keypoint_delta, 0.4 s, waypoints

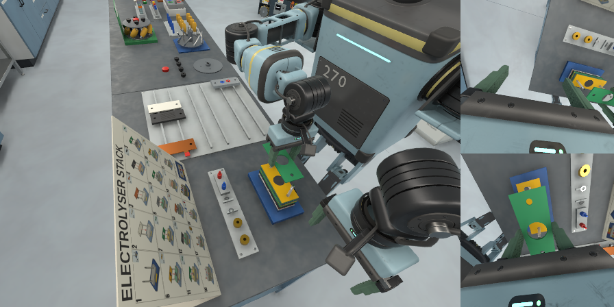R 171 458 373, 0 100 0, -94 0 -35, 55. L 211 393 112, 0 100 0, -36 0 93, 110. Base. Camera 619, 4 76 64, 100 -6 0

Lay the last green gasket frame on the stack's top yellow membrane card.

R508514486497499497505499500 L500500500 B500500500
